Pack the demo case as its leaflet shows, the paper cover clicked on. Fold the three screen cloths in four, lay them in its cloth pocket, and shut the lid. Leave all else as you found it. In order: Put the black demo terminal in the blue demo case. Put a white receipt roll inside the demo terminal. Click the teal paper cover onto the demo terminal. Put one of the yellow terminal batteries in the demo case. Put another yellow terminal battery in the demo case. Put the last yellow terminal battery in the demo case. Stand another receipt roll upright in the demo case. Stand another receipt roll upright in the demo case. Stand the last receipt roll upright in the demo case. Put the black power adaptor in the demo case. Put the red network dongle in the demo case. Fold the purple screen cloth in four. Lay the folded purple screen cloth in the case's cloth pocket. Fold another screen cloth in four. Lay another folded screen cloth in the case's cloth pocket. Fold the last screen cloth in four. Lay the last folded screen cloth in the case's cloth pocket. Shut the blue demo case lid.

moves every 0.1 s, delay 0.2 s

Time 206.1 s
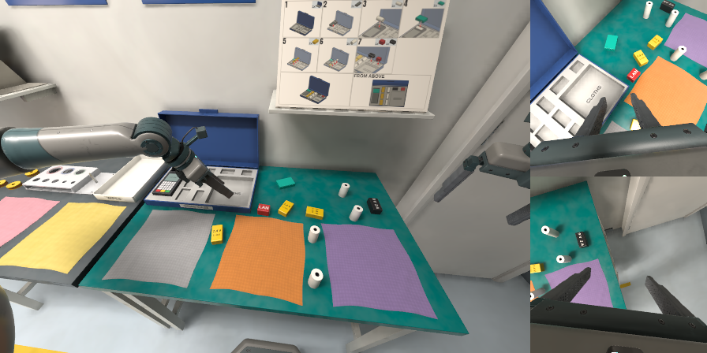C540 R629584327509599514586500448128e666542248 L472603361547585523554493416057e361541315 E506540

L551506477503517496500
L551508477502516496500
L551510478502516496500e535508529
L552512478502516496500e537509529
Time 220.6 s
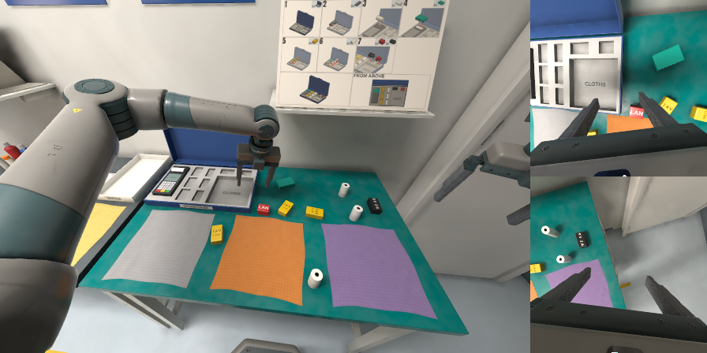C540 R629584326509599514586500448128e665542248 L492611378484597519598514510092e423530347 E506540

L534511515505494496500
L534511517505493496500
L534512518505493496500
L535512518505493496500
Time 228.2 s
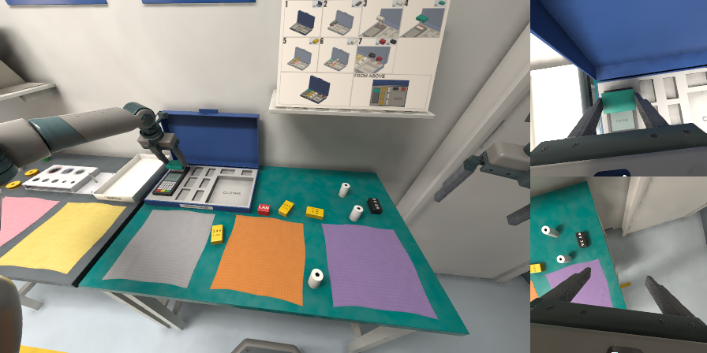C540 R629584326509599514586500448128e666542247 L402616417503595531599500489073e365542318 E506540

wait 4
L501499499
hold
hold
hold
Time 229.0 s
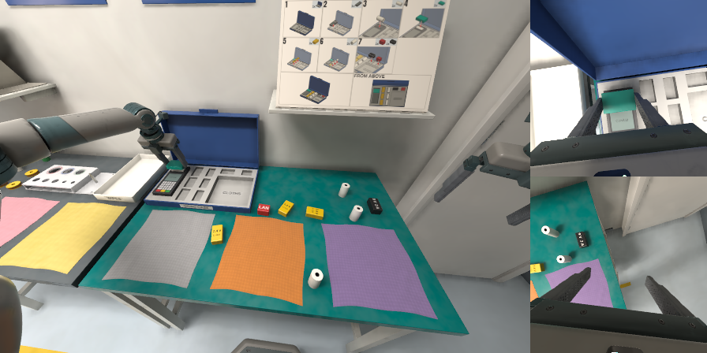C540 R629584326509599514586500448128e666542247 L402616417503595531599500490073e365542319 E506540

L500501499500500499500
L500504499
L500506499
L500506499
L500505499
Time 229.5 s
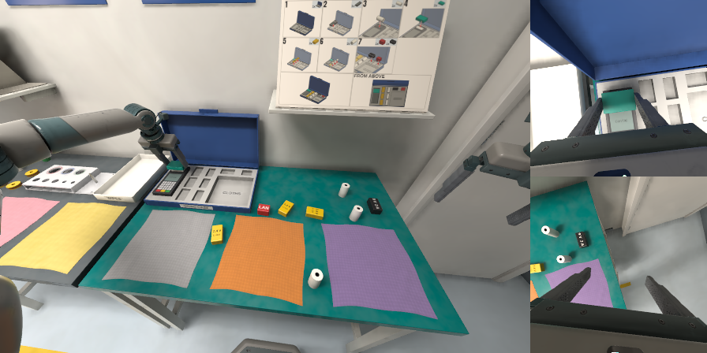C540 R629584326509599514586500448128e666542248 L402618417504595531599499490073e365543319 E506540

L500504499
L500504499
L500503499
L500503499
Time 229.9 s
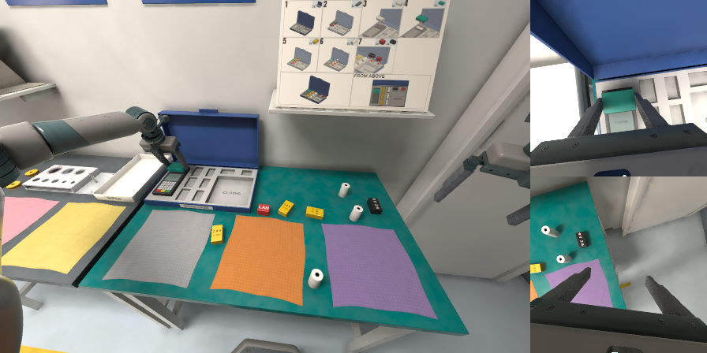C540 R629584326509599514586500448128e666542247 L402620417504595531599499490073e365544319 E506540

L500504499
hold
hold
hold
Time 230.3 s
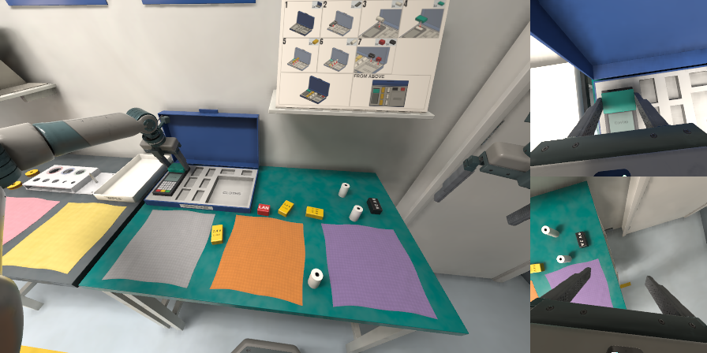C540 R629584327509599514586500448128e666542248 L402620417503595531599500489073e365544319 E506540

L499501499
L499500499
L499499499
hold
hold
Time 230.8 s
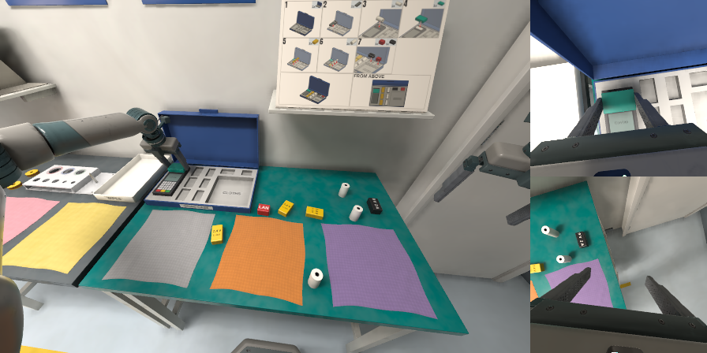C540 R629584327509599514586500448128e666542248 L402620417504595531599500490073e365544319 E506540

L499500499
hold
L499501499
L499502499
L499503499
L500502499
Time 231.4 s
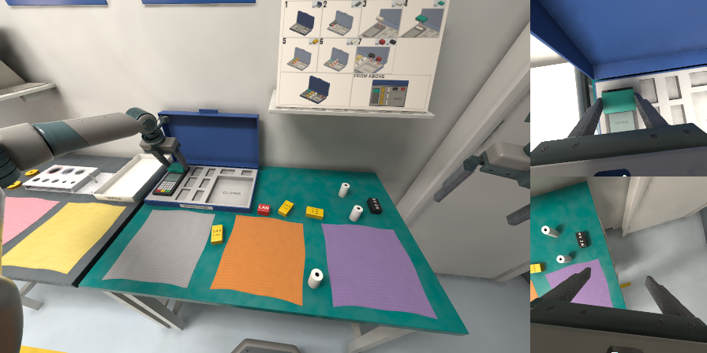C540 R629584327509599514586500448128e666542248 L402621417504595531599499490073e364544319 E506540

L500501499
hold
hold
hold
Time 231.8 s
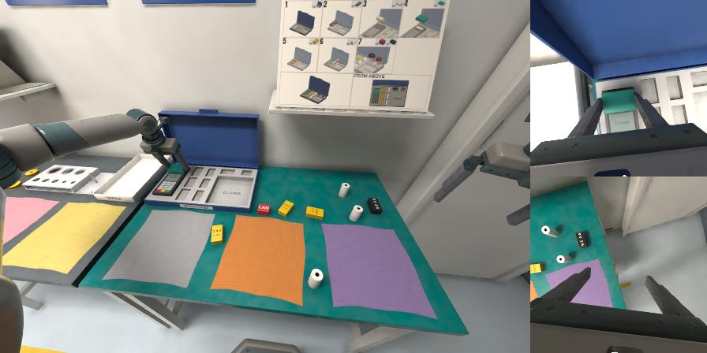C540 R629584327509599514586500448128e666542248 L402621417504595531599499490073e364545319 E506540

L500503499
L500504499
L500506499
L500507499
L500508499
L500509499
hold
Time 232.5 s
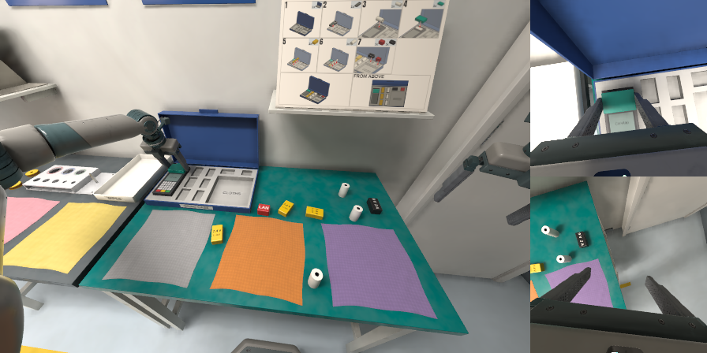C540 R629584327509599514586500448128e665542248 L402622417503595531599500490073e365545320 E506540

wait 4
L500507499
L500504499
L500501499
L500499499
L500497499
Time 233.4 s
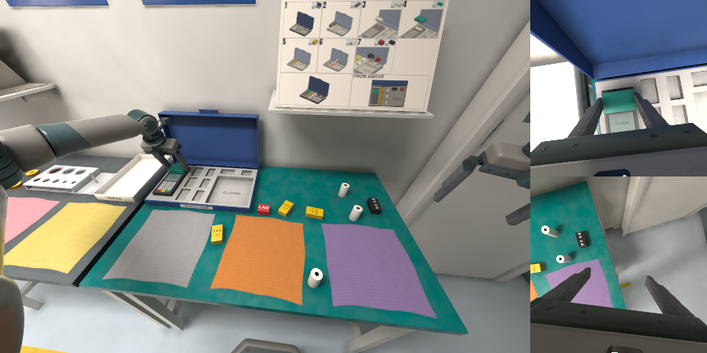C540 R629584327509599514586500448128e665542248 L402622417503595531599500490073e365545319 E506540

L500496499
L500495499e503495503
L500494499
hold
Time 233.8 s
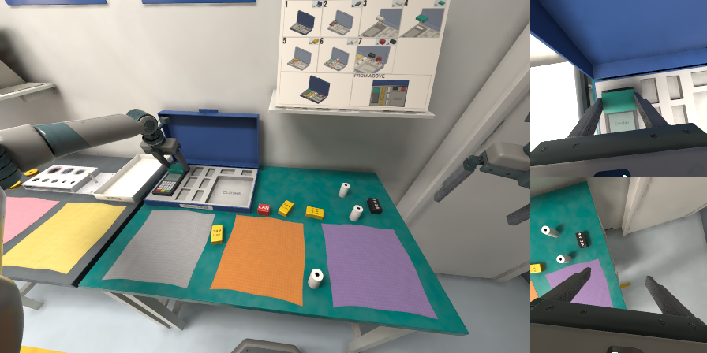C540 R629584326509599514586500448128e666542247 L402621417504595531599499490073e365544319 E506540

hold
hold
hold
L500499499
